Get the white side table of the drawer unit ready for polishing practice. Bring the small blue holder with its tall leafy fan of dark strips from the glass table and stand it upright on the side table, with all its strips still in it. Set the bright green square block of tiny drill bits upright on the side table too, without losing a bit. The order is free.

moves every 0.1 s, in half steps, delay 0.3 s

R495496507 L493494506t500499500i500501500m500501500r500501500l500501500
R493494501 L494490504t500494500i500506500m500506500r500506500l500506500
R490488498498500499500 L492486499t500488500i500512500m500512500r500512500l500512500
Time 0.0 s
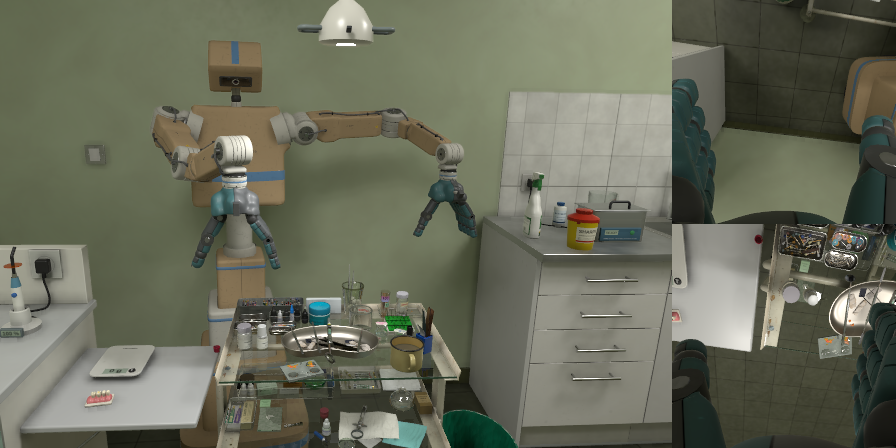C514 R439596547499600500597501523156t500404681i543593684m514593684r486593684l457593684e394546615 L598608674499600500403499477157t500597680i543407683m514407683r486407683l457407683e555518743

R482478490496502500500 L487478490t500488500i500512500m500512500r500512500l500512500
R474468480494504500500 L478472480498502499500t500489500i500511500m500511500r500511500l500511500
R465454470491506501500 L472464469496504498500t500490499i500511500m500511500r500511500l500511500
R457442462491508501500 L468456458493506497500t500490499i500511500m500511500r500511500l500511500
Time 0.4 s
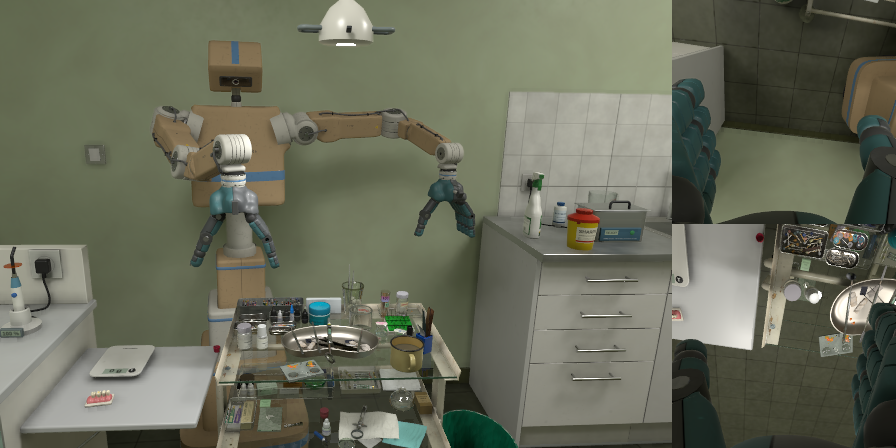C514 R438594545499600499598501522156t500404681i543593684m514593684r486593684l457593684e393545614 L597606672499600500403499477145t500587681i543417684m514417684r486417684l457417684e555519742

R451430456489510500500 L462450451491508496500t500490500i500511500m500511500r500511500l500511500
R447424456487510501500 L459446448488512497500t500489500i500511500m500511500r500511500l500511500
R444422457487510501500 L457444443484516497500t500489500i500511500m500511500r500511500l500511500
R444418459487510501500 L458442441482518497500t500489500i500511500m500511500r500511500l500511500
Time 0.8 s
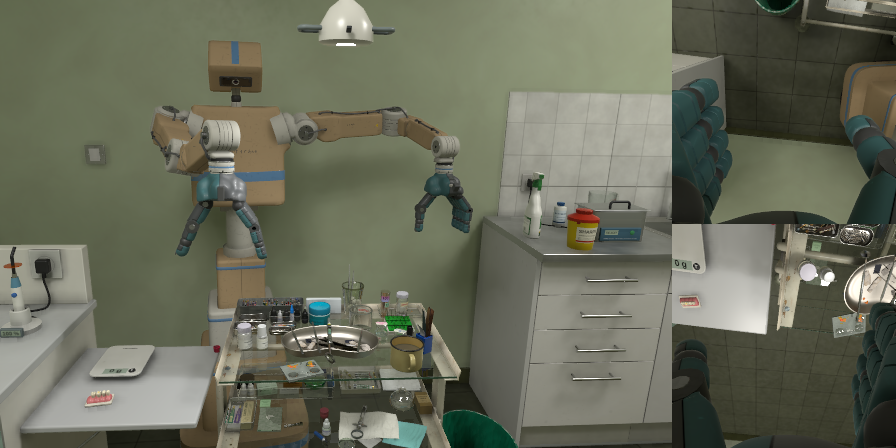C514 R430582536498600492599503516156t500404681i543593684m514593684r486593684l457593684e389538610 L591599662501600496402500481121t500576681i543430684m514430684r486430684l457430684e555516740

R442416462487510499500 L457442443481518494500t500489500i500510500m500510500r500510500l500510500
R442416467487510499500 L455442442480518496500t500489500i500504500m500504500r500504500l500504500
R442416469487510499500 L455442442480518496500t500501500i500499500m500499500r500499500l500499500
R441416471486510498500 L457442443478518495500t500495500i500503500m500503500r500503500l500503500
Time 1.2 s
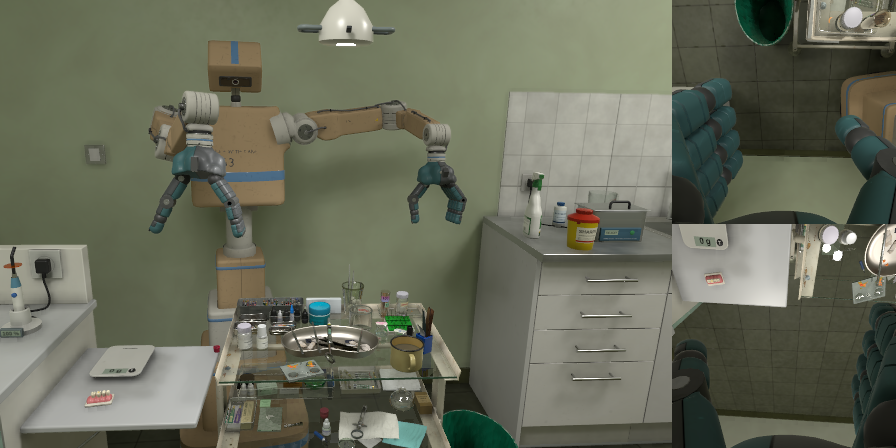C514 R419566526497599483600504509156t500404681i543593684m514593684r486593684l457593684e384529607 L583587647503599484400502494098t500565681i543442684m514442684r486442684l457442684e555509737

R441414475486510498500 L457442443478518495500t500498500i500503500m500503500r500503500l500503500
R439414481487510499500 L457442443480518496500t500496500
R440412483487510499500 L458444441480520496500t500496500
R439414485487510499500 L460446440480520496500t500492500i500503500m500503500r500503500l500503500
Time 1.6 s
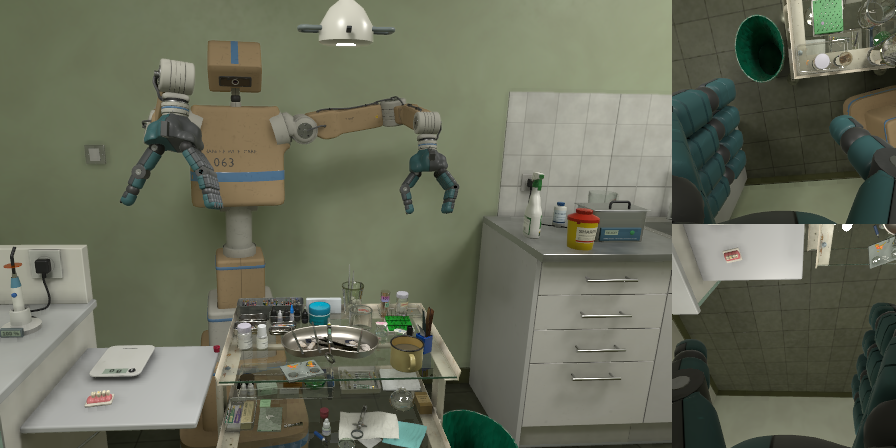C514 R407548518497597474600503501156t500404681i543593684m514593684r486593684l457593684e377519604 L574576632504595470400506507090t500561681i543445684m514445684r486445684l457445684e555509735

R438414487488512497500 L458446439480518496500t500499500i500500499m500500499r500500499l500500499
R437414491486512496500 L457446438480518496500t500496500i500502500m500502500r500502500l500502500
R435412494486510496500 L457446436481518494500t500501500i500499500m500499500r500499500l500499500
R434412498488510497500 L457444436481518494500
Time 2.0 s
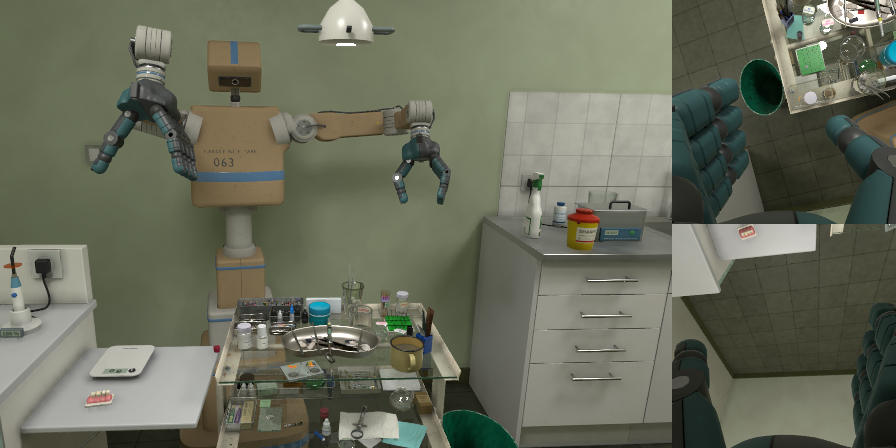C514 R395529513496594466600501493156t500404681i543593684m514593684r486593684l457593684e372509603 L566564618502590457403511520083t500556681i543447684m514447684r486447684l457447684e557521729

R435412501489510495500 L459446437480516496500
R435416505487510495500 L462448441482516497500
R435420509487510495500 L463450443486512496500
R437424510489510495500 L464452446490508498500
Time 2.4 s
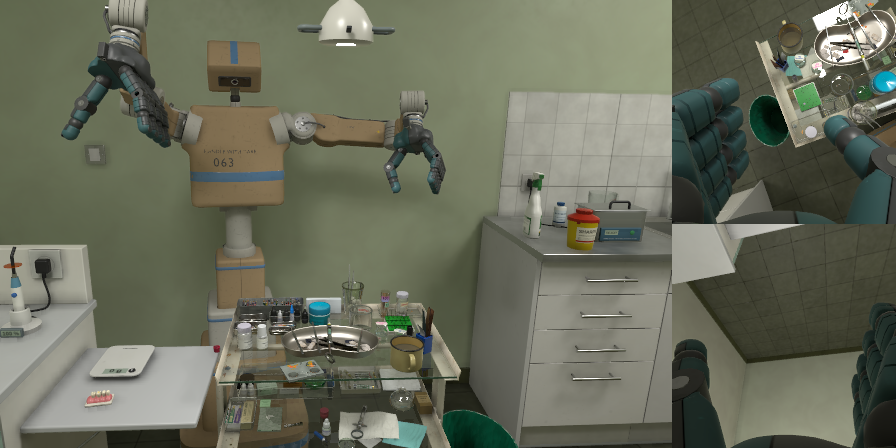C514 R382511511496591458599497485156t500404681i543593684m514593684r486593684l457593684e365498604 L557553603499583445407519530084t500556681i543447684m514447684r486447684l457447684e557531716

R446434510491508496500 L467458454493506497500
R456446512493506497500 L474466463494504498500
R467464512494506498500 L482476475
R478478510496504498500 L489482485
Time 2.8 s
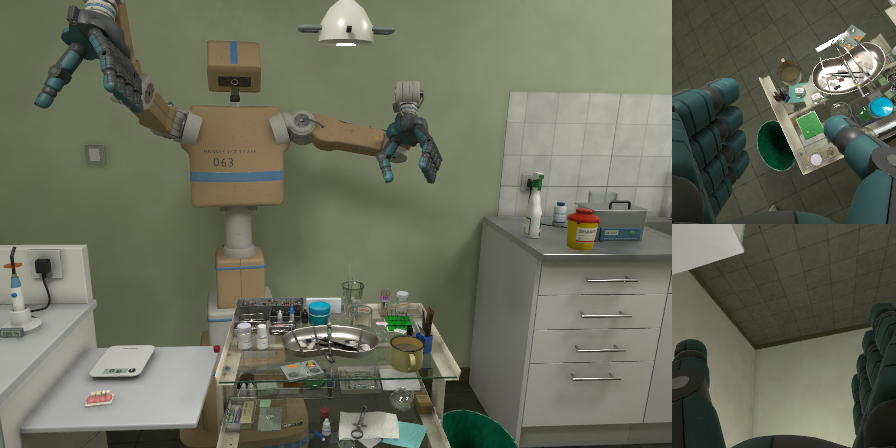C514 R369495511497587451597492479156t500404681i543593684m514593684r486593684l457593684e358491606 L550543591496579439410523536084t500556681i543447684m514447684r486447684l457447684e554539700

R488488508 L492488492
R492494508
hold
hold
